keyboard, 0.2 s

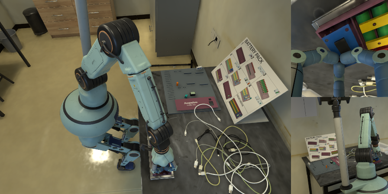R 44 824 266, 8 98 -20, 82 5 58, 4, tips 0 -10 132, 8 5 132, -9 4 132. Base. Camera 880, -4 77 64, 100 5 0

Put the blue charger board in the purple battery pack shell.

> f1 x4
